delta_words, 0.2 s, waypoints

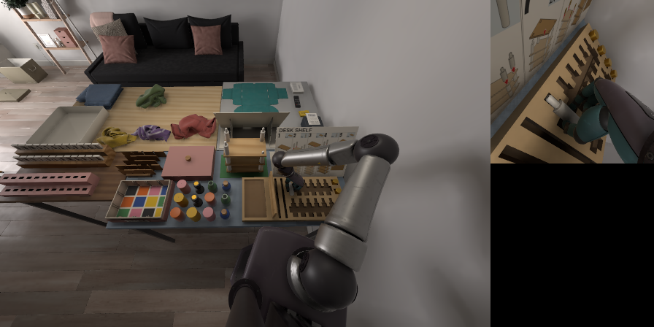R 252 829 362, -10 94 -31, 99 10 1, 9, tips 15 30 123, 16 63 125, 7 45 63, -10 43 56, -22 42 51. Camera 869, 0 84 53, 100 0 0

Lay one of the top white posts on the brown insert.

R right 2 up 1 close 9t500505499i500495499m500499501r500500500l501499500
